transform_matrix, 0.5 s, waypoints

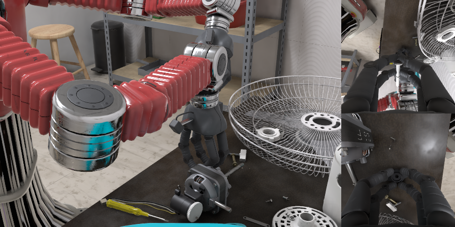R 539 -250 20, 1 0 -100, -59 81 -1, 12, tips 19 -16 144, 18 12 146, -18 7 145, -18 -11 146. L 572 -121 141, -25 -57 -78, 88 -47 6, 0, tips 18 8 147, 18 -8 146, -18 -10 144, -18 10 144. Camera 375 -1018 521, 11 89 -43, 99 -13 -2
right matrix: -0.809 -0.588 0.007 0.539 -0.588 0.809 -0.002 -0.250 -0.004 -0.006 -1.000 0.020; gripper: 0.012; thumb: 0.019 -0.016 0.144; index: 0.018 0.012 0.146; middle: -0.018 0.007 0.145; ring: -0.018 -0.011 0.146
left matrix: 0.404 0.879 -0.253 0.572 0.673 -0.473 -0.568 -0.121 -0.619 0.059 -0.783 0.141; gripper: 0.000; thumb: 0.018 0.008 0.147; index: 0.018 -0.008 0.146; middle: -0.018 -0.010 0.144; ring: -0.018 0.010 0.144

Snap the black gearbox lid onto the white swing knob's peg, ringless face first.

right matrix: -0.809 -0.588 0.006 0.539 -0.588 0.809 -0.002 -0.250 -0.003 -0.005 -1.000 0.045; gripper: 0.000; thumb: 0.019 -0.014 0.145; index: 0.018 0.002 0.143; middle: -0.018 0.003 0.144; ring: -0.018 -0.003 0.143
left matrix: 0.404 0.879 -0.253 0.572 0.673 -0.473 -0.568 -0.122 -0.619 0.059 -0.783 0.141; gripper: 0.001; index: 0.018 -0.008 0.147; middle: -0.018 0.004 0.137; ring: -0.018 -0.004 0.137
